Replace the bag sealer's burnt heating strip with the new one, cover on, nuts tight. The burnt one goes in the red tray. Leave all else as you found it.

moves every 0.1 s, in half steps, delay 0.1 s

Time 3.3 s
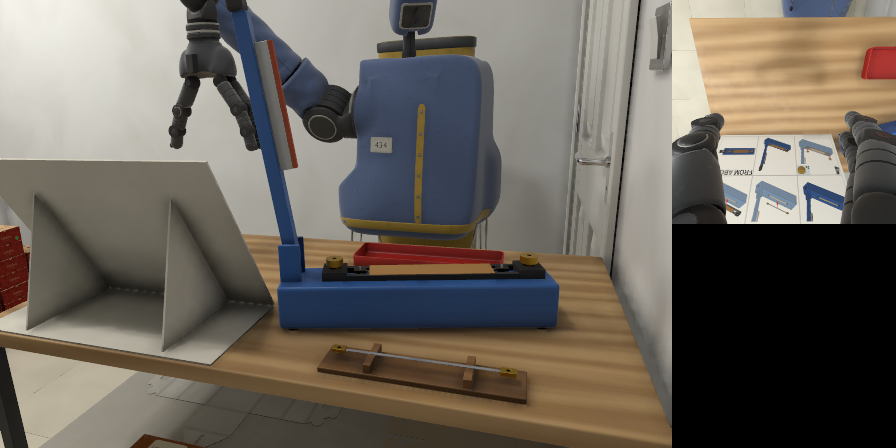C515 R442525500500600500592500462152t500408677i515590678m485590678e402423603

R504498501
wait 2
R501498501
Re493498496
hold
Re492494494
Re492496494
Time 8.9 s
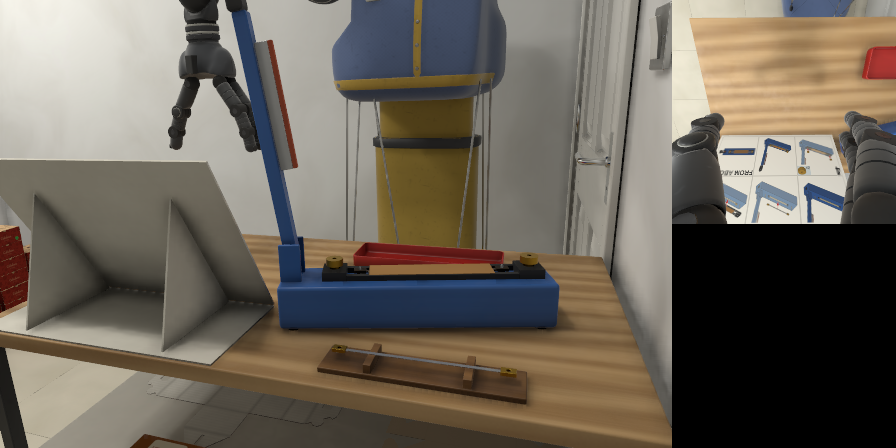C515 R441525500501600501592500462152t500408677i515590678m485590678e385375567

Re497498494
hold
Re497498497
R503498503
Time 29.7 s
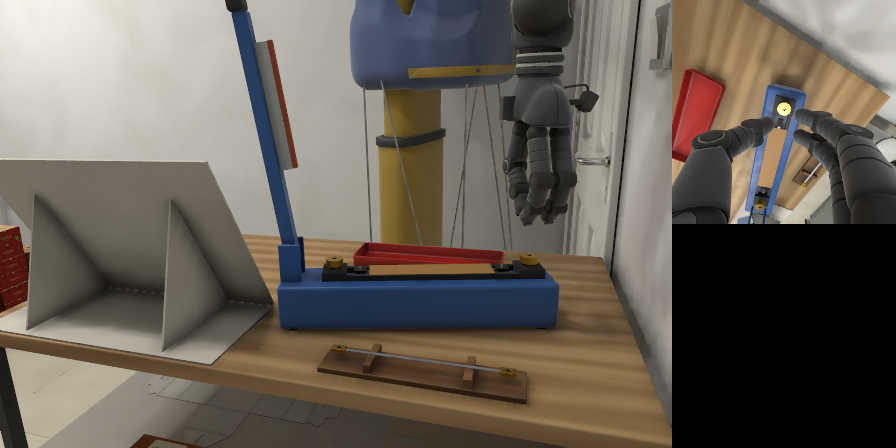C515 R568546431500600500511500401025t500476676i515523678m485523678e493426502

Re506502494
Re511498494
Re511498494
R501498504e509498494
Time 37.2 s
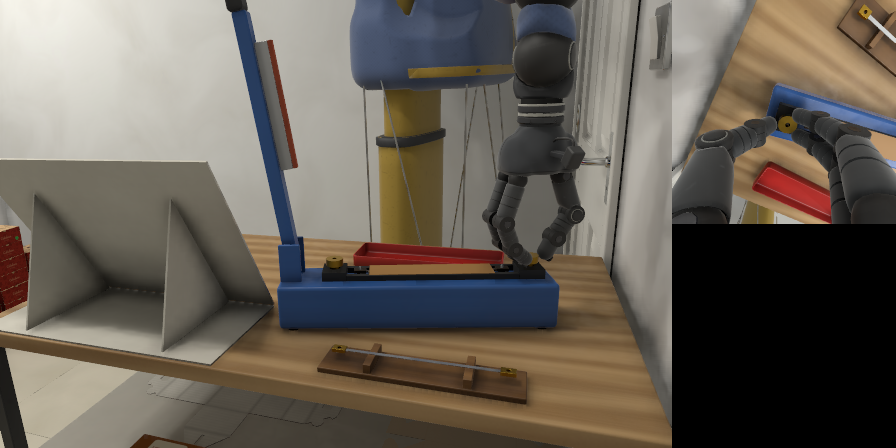C515 R570562432500600500402500483020t500478676i515521677m485522677e498428499

Rt500498500
Ri500503500
Ri500500501
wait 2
R497498500500540500500
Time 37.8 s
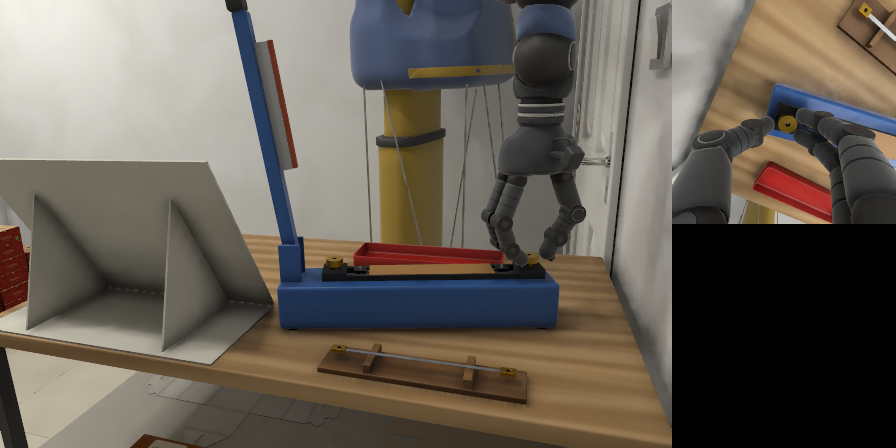C515 R570562432500600500401500483026t500476676i515525678m485524678e498428499

R496498499500580500500
R497496500500594500500
R499496501500596500500
R499496501500596500500
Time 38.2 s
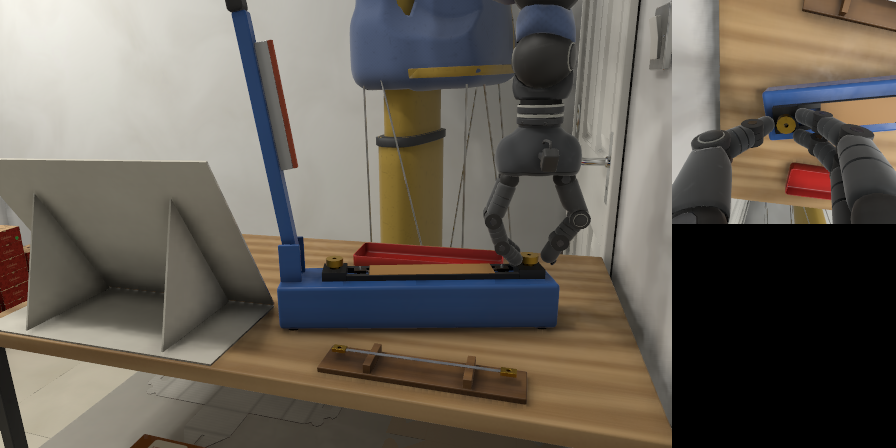C515 R570562431500600500402500521026t500476676i515524679m485524678e498428499

R499496501499594501500
R499496501499594501500
R497498503500596500500
R497496503500596500500
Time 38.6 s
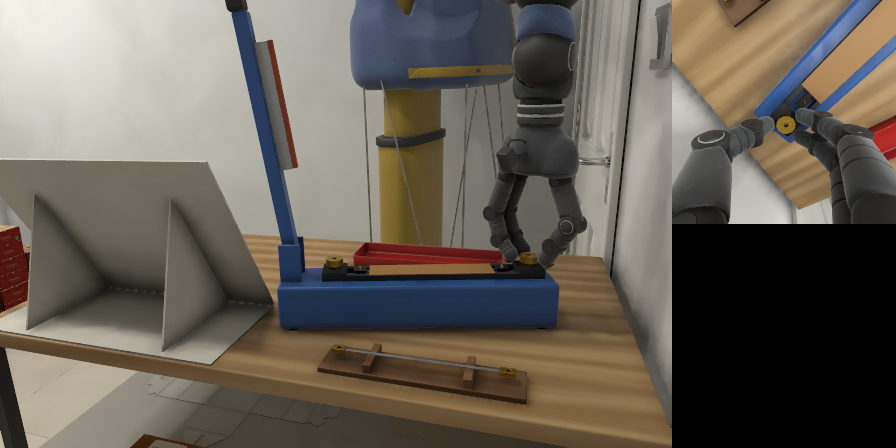C515 R569562431500600500448500586026t500476676i515524679m485524678e498428499

R497496503500596500500
R497496503500594500500
R497496503500594500500
R499496504500596500500
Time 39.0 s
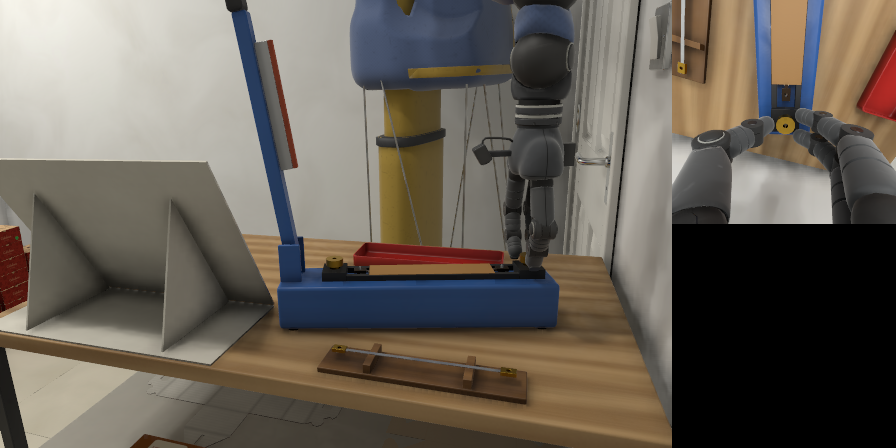C515 R569562431500600501518499598026t500476676i515524679m485524678e498428499

R499496504500596500500
R499496504499596501500
R497496506499596501500
R500496506500594500500
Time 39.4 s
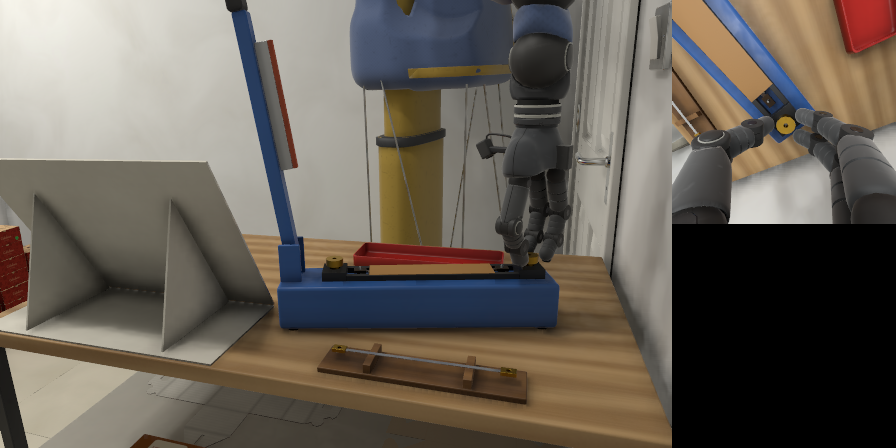C515 R568562431500600500579500561026t500476676i515524679m485524678e498428499

R500496506500594500500
R500496506500596500500
R500496506499596499500
R499496504499596499500
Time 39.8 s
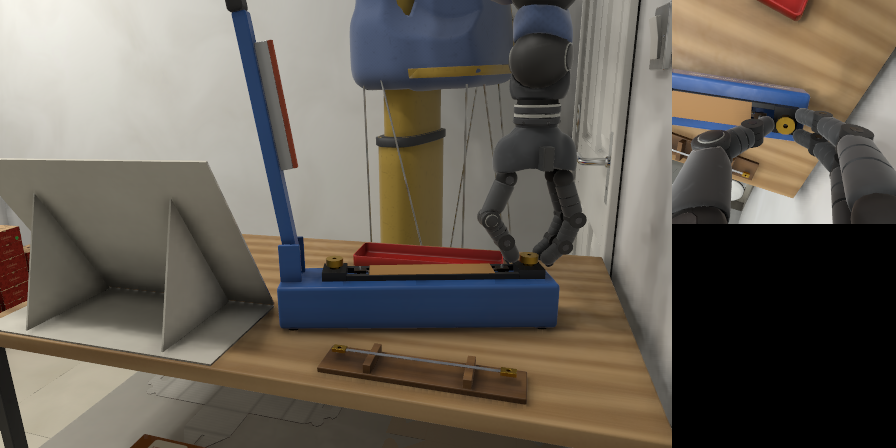C515 R568562431500600500600500494026t500476676i515524679m485524678e498428499

R500496506500596500500
R501496504500594500500
R501498504500594500500t500504500i500495499m500497500
R501498504500588500500i500494499m500496500
